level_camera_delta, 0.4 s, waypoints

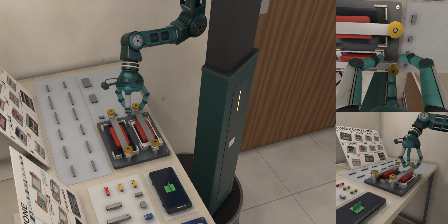R -103 962 1201, 1 100 0, 11 0 99, 49, tips 0 -30 152, 26 15 152, -33 19 154. Base. Camera 1030, 2 63 77, 100 -3 0

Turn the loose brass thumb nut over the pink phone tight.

R526500530499493501494t500499500i499500500m507496498 B500500500
